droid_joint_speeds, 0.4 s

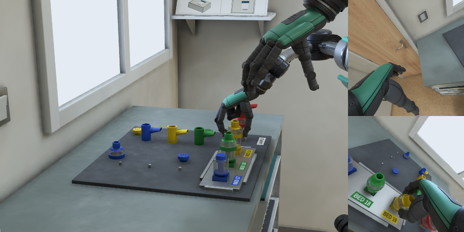R joints 100 85 -95 143 -127 80 -101, 398 -269 80, 0 0 -100, 95 -31 0, 39, tips 14 19 124, 24 74 125, 7 73 125, -10 41 57, -21 41 52. L joints 110 69 -59 116 87 -103 46, 421 265 337, -1 0 -100, -100 -3 1, 96, tips 15 12 123, 21 -106 124, 4 -106 125, -13 -107 122, -28 -104 102. Torso joints 264. Base. Camera 678 1174 553, -7 -96 -28, -100 8 -2

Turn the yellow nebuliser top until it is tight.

[0.18, -0.69, -0.12, -0.33, 0.41, 1.03, 1.67, 0.73, -0.003, -0.037, 0.006, 0.002, 0.018, 0.003, 0.000, 0.020, 0.005, 0.000, 0.000, 0.001, -0.002, 0.001, 0.000, 0.03, -0.02, 0.02, -0.01, 0.01, -0.03, 0.00, 0.00, 0.000, 0.000, 0.000, 0.000, 0.000, 0.000, 0.000, 0.000, 0.000, 0.000, 0.000, 0.000, 0.000, 0.000, 0.000, -0.010, 0.000, 0.000, 0.000]
